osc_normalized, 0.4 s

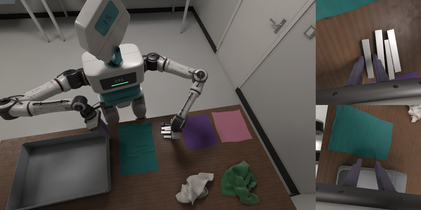R 366 -145 1000, 37 25 -89, 93 -15 34, 38. L 455 255 815, 0 0 -100, -95 32 0, 26. Base. Camera 748 -36 1888, -46 23 -86, 35 93 6

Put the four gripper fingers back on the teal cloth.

[0.000, 0.000, 0.000, 0.000, 0.000, 0.000, 0.40, -0.004, 0.000, 0.135, 0.001, 0.005, -0.001, 0.60, 0.000, 0.000, 0.000]
